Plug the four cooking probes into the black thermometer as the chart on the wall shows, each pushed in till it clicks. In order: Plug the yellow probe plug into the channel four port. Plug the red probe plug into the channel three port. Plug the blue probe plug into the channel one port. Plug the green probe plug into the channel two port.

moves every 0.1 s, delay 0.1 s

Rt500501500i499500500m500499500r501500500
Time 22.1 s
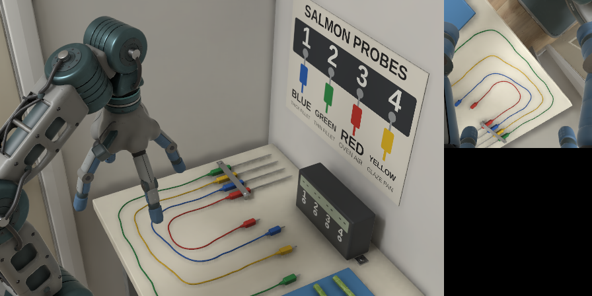C536 R462665450500600500446500584160t500407658i593500658m500593658r407500658e420635403

R503502503501501499500t500512500i488500500m500488500r512500500
R509506508502503499500
R515512514503505498500t500511500i489500500m500489500r511500500
R521516519504507496500t500510499i490500499m500490499r510500499
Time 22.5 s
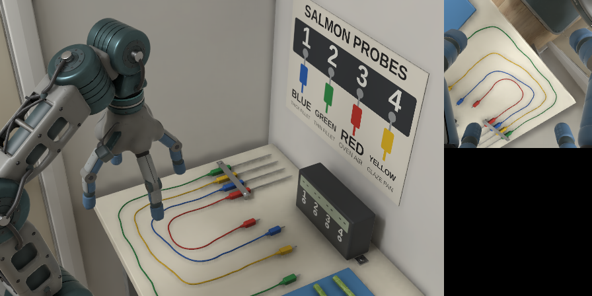C536 R466667453502600503450499586144t500419658i582500658m500582658r418500658e421635404

R526520522506509495500t500511500i489500500m500489500r511500500
R530523524507511495500t500511500i489500500m500489500r511500500
R533525525507512494500t500512500i489500500m500489500r511500500
R534526525508512493500t500511500i489500500m500489500r511500500
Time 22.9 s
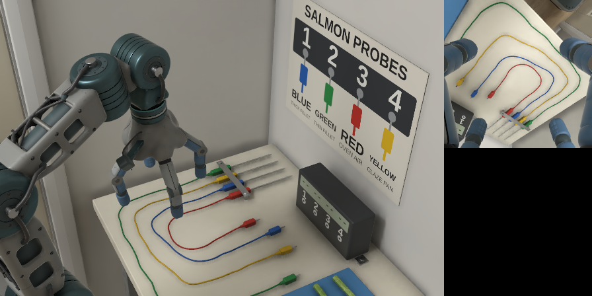C536 R478676463509599510463494593118t500432658i570500658m500570658r430500658e423634408

R535526523508513493500t500511500i489500500m500489500r511500500
R536527519509513493500t500512500i489500500m500489500r511500500
R536528518509513492500t500512500i489500500m500489500r511500500
R536528517509513492500t500512500i488500500m500489500r511500500
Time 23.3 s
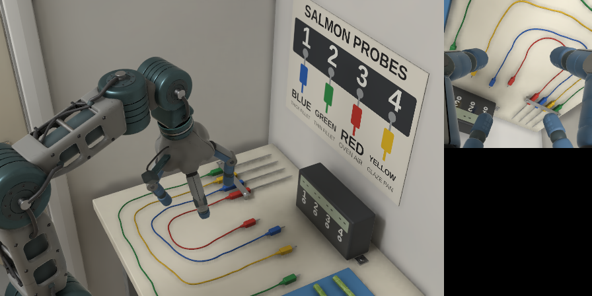C536 R493688472521596518480486597091t500447658i557500658m500557658r443500658e427634411

R536528515509513492500t500512500i488500500m500488500r512500500
R535528512509513492500t500512500i488500500m500488500r512500500
R534527508509514491500t500513500i487500500m500487500r513500500
R534527506509513491500t500513500i487500500m500487500r513500500
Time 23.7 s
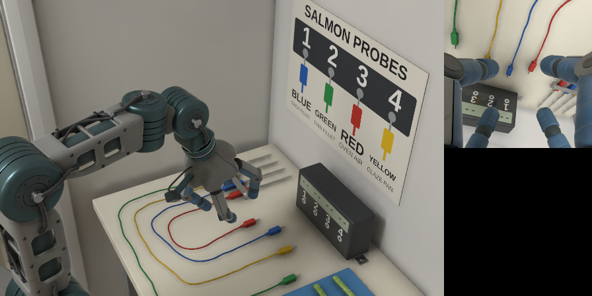C536 R508699477535591524496476597063t500462658i543500658m500543658r457500658e431633415

R533527505509513491500t500513500i487500500m500487500r513500500e512501504
R531526502509513490500t500506500i487500500m500487500r513500500
R529525499509512490500t500505499i494500499m500494499r506500499
R527524498510511490500i494500499m500493499r507500499
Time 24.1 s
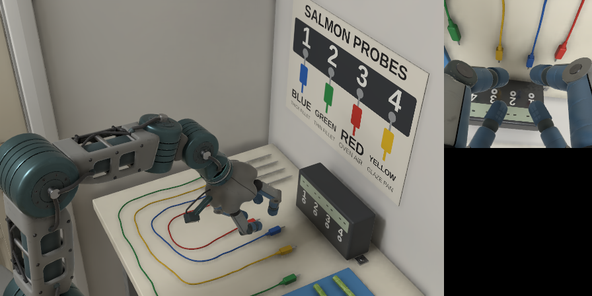C536 R521710479550582527509464593038t500473658i529500658m500529658r471500658e436634418

R524521496509510491500t500504499i496500498m500496498r504500498
R519516494508508492500t500506498i491500497m500491497r509500497
R513511496506506494500t500501499i497500499m500498499r502500499
R508508497504504495500t500503499i494500498m500494498r506500498
